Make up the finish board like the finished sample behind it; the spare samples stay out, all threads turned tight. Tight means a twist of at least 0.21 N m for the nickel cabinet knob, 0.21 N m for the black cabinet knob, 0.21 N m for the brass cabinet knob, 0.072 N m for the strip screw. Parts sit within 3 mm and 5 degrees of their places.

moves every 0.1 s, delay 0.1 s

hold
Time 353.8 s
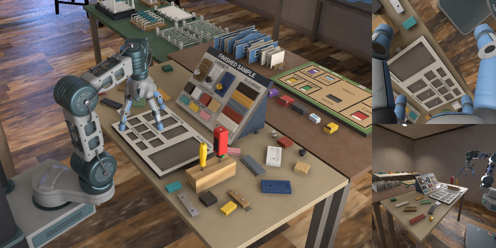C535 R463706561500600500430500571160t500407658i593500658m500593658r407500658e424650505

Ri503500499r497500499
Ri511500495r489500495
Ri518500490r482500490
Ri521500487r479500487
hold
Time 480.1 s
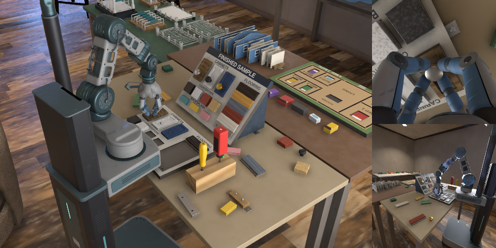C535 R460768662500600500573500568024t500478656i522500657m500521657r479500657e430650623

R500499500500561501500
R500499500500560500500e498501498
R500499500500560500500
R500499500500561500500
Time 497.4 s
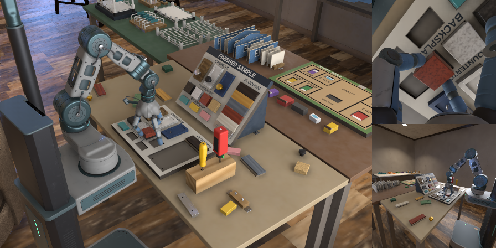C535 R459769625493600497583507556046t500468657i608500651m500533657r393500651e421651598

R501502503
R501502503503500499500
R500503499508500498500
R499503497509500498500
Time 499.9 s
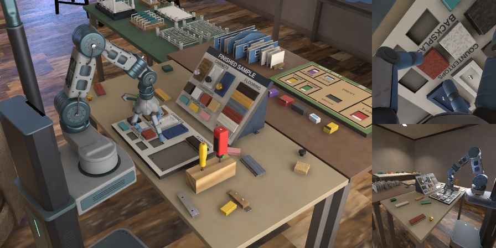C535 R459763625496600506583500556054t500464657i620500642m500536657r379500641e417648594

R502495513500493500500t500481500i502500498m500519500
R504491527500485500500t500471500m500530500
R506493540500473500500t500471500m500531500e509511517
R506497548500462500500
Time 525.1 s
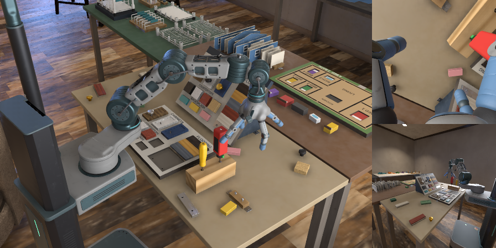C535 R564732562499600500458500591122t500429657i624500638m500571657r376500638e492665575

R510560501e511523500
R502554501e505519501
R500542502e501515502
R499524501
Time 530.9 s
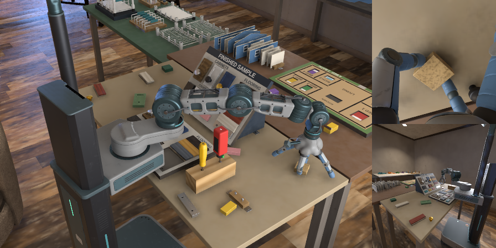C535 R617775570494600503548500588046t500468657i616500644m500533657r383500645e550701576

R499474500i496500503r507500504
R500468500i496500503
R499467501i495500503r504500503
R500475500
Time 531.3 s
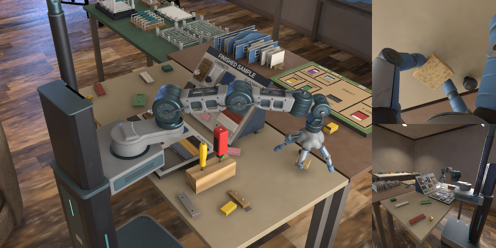C535 R617766570494600503548500588046t500468657i611500648m500533657r391500649e550696575

R499488500
hold
hold
R500500500
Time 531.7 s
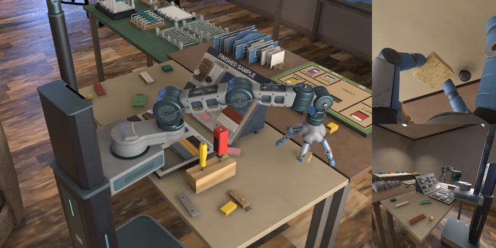C535 R617759570494600503548500588046t500468657i607500650m500533657r393500651e549692574

hold
hold
B497500502
B487500508
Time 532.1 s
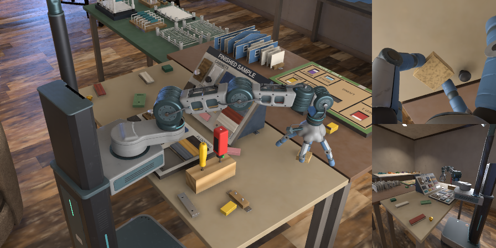C535 R617759570494600503548500588046t500468657i607500650m500533657r393500651e550692574

B474500518
B462499527
R499498500 B452498535
R500499502500499499500 B445498538
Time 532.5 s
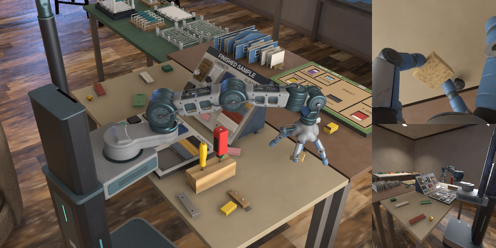C535 R609760572494600503544500590046t500468657i607500650m500533657r393500651e541692572

B441498539
B440498539
B442498539
B448498534
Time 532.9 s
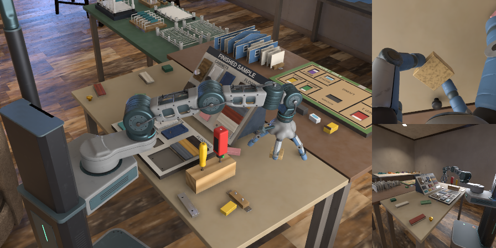C535 R588759575494600502531500595046t500468657i607500650m500533657r393500651e521692567

R500500500 B457499528
B469499520
B481499513
R501500501500500501500
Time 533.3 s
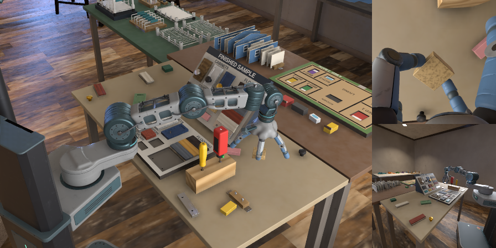C535 R572759575494600502523500597046t500468657i607500650m500533657r393500651e506692561

hold
hold
R498500500
hold
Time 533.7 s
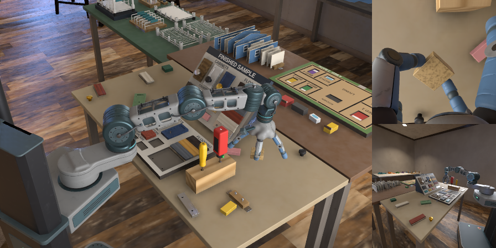C535 R572760575493600502522500597046t500468657i607500650m500533657r393500651e506692559

R500500500
hold
hold
hold
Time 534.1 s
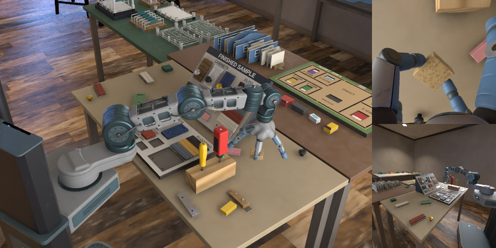C535 R571759575493600502522500598046t500468657i607500650m500533657r393500651e505692560

R492500514500502500500
R483499528500504500500
R475498541500505500500
R471499543500507500500
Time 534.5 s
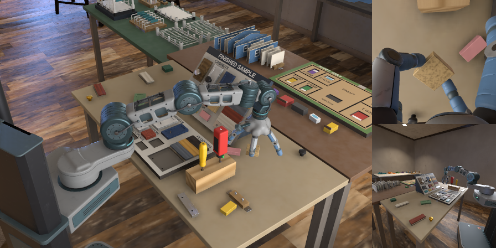C535 R566759583493600502526500597046t500468657i607500650m500533657r393500651e502690564

R467500540499509500500
R462499538499510500500
R457499532500510500500
R453499524500511500500e459477520
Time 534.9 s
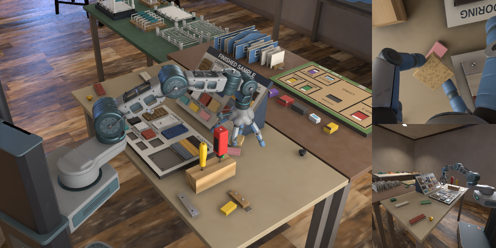C535 R551760600494600503538500592046t500468657i607500650m500533657r393500651e490681577

R450499517500512500500
R447499513500512500500
R447499507500512501500
R447499504499512501500
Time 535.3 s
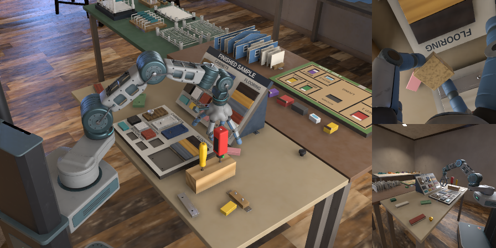C535 R530760607495600505554499584046t500468657i607500650m500533657r393500651e471670584

R446499504499512501500
R446499504500511501500
R447499504500511501500
R447500504500511501500
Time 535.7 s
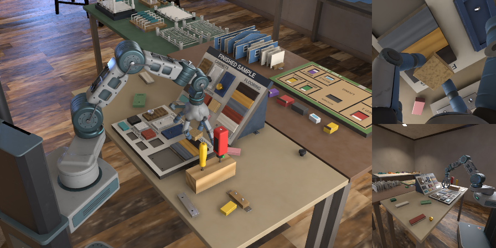C535 R507760608496600505568499573046t500468657i607500650m500533657r393500651e453660585

R446500504499510501500
R446500503499509501500
R447501503500508501500
R449504503500507500500
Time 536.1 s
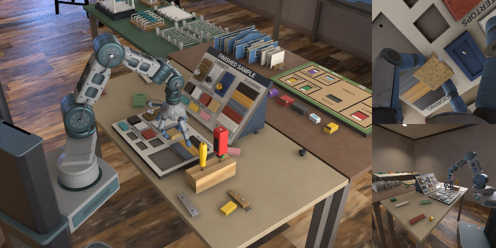C535 R484760610496600506578500562046t500468657i607500650m500533657r393500651e435653584

R459510503500505500500
R471516502499504501500
R486512501
hold
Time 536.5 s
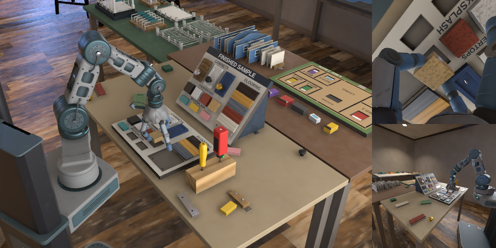C535 R468765610496600505583500556046t500468657i607500650m500533657r393500651e424650584

hold
hold
hold
hold
R500506501496499501500
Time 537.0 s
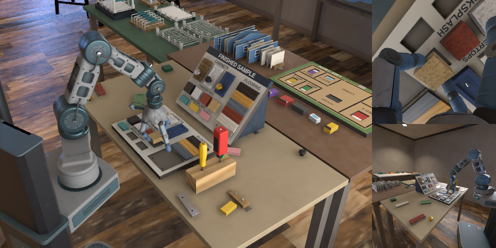C535 R468765611496600505583500556046t500468657i607500650m500533657r393500651e424651584

R501512502492499502500e509511514
R501513502493499502500e507511512
R500509501
R501504502
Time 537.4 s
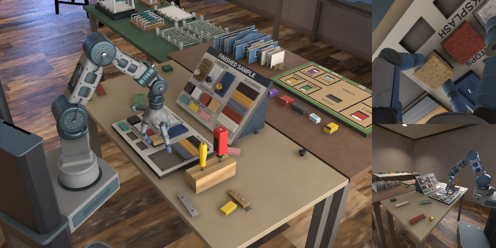C535 R468769611494600497582507557046t500468657i607500650m500533657r393500651e427654588

R501501503501500499500
R500502501505500498500
R499504498509500498500
R500503498507500498500
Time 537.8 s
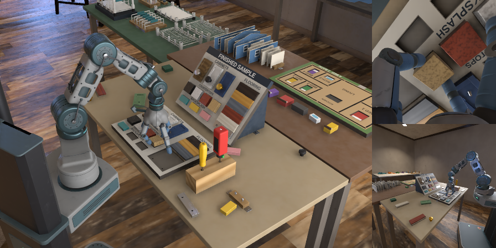C535 R468771612495600500582504557046t500468657i607500650m500533657r393500651e427654588

hold
hold
Rt500503499m500495498
Rt500501500m500498500
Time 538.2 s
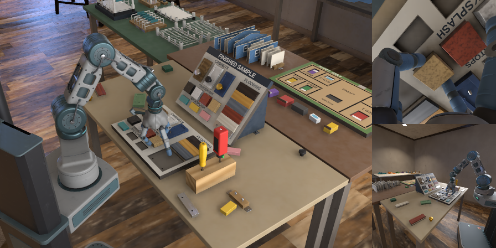C535 R468771611496600506582500557046t500468657i607500650m500533657r393500651e427654586

Rt500499500m500501500
R500501500t500497500m500503500
hold
hold
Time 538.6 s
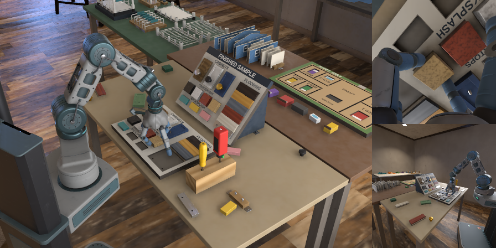C535 R468771611496600506582500557048t500467657i607500650m500534657r393500651e427654586

hold
Rt500498500
R500499500t500498501m500501500
R500490499t500498501
R503479497i504500498r496500497
R512468487i510500494r490500493
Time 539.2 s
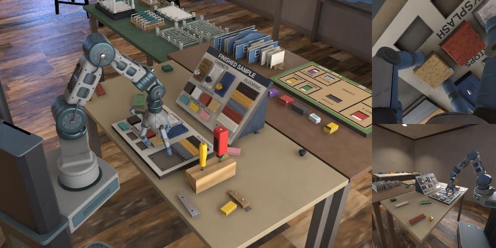C535 R468770611496600506582500557053t500464658i607500650m500536657r393500651e426653585

R522460476500501501500i513500491r487500490
R529457468500504501500i511500491r488500491
R533458464500508500500i507500494r492500493
R534460462499514500500i505500496r495500496
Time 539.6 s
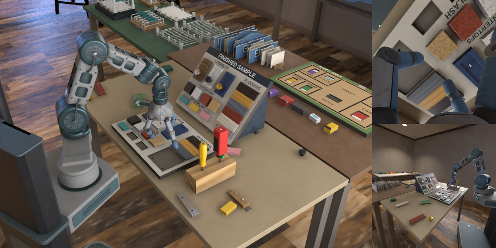C535 R476754603496600506583499555053t500464658i619500643m500536657r382500643e422648579

R534461461499519500500
R535463460498524500500i502500498r498500498
R536466459498527500500
R537470457498529500500
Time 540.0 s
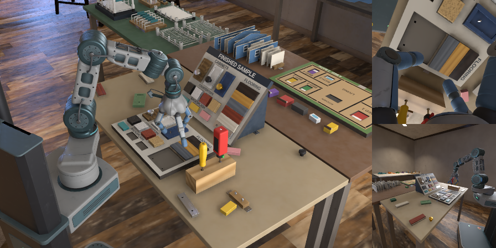C535 R491737586499600506595499532053t500464658i623500639m500536657r377500639e425646574

R538474454498530500500
R538479452498530500500
R538484451498530500500
R538489450498529500500
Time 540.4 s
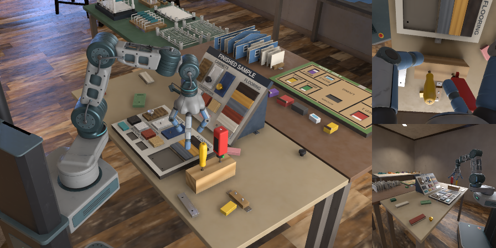C535 R506726567500600503599500489053t500464658i624500638m500536657r376500638e436647570

R539494450499527500500
R539504452499524500500e543515479
R538516455499522500500
R533532462499517500500
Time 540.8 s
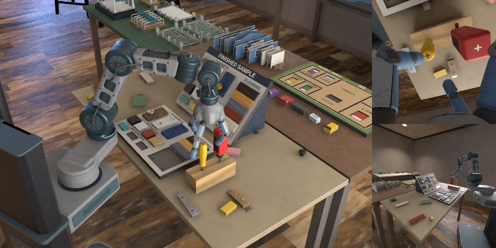C535 R523723546500600501587500451053t500464658i624500638m500536657r376500638e453651562

R528545467499512500500
R523552470
R520553470
R518554470
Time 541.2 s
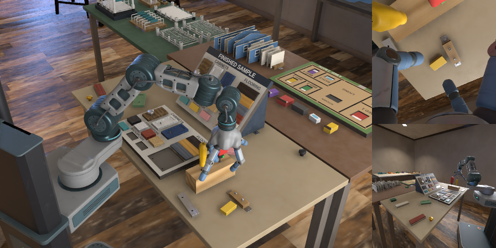C535 R536740531499600500576501435053t500464658i624500638m500536657r376500638e469660553

R517554472
R513548479
R508539487e513521490
R504522495
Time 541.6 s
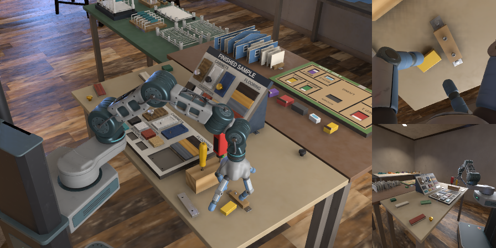C535 R543762519499600501576501435053t500464658i624500638m500536657r376500638e481670544

R501508500
hold
R499500500
hold
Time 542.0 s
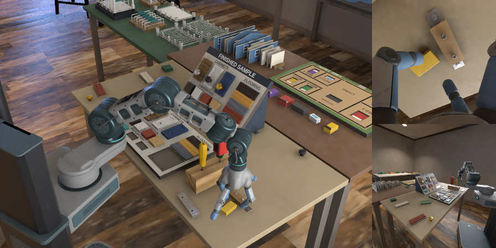C535 R544768518500600500576500435053t500464658i624500638m500536657r376500638e483674543

hold
R500489498500506500500t500493500m500507501
R500480496500514500500
R499484491500527500500m500506500
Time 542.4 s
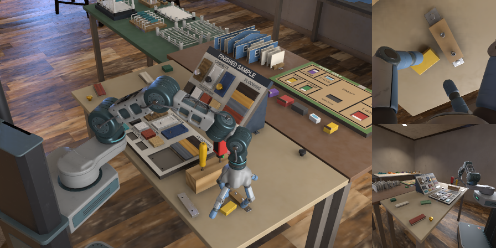C535 R544765517500600500572500431059t500460658i624500638m500539657r376500638e482673543

R499495488500538500500
R499502486500542500500
R498504487500543500500
R498505488500543500500
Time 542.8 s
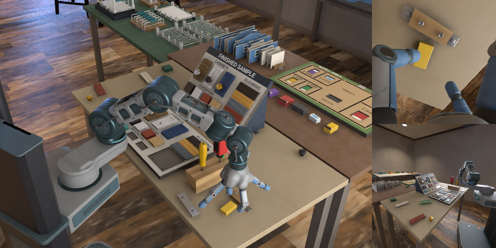C535 R543763512500600500526500403067t500457658i624500638m500543657r376500638e482672541

R499506488500542500500e501507494
R499510488500538500500
R499512490500532500500
R500509494500519500500
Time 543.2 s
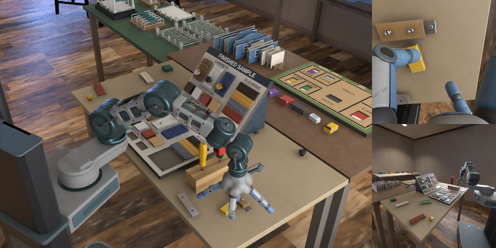C535 R543766507500600500467500406067t500457658i624500638m500543657r376500638e483674538

R500503498
hold
hold
R498490501500500500500
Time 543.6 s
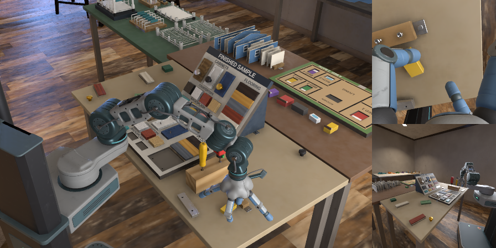C535 R543768506500600500457500410067t500457658i624500638m500543657r376500638e484675536

R494481504
R481488514
R471501522
R473511521
